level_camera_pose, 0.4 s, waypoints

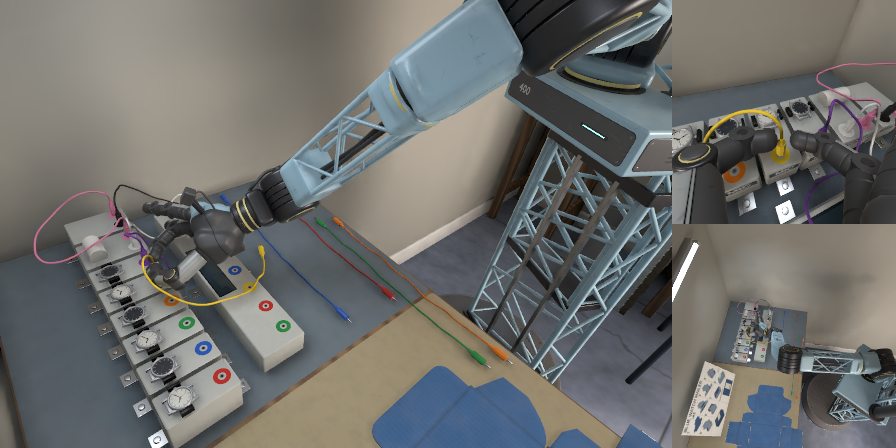R -280 511 505, -85 46 -25, -29 -3 96, 13, tips 0 -19 158, 30 125 157, 0 17 160, -30 128 154. Base. Camera 612, 6 61 79, 100 -9 0
R430628376415546475471497596013t500500500i500500500m500500500r500500500 B500500500

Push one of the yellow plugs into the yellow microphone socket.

R430628376415546475471497596005t500505500m500495500r500497503
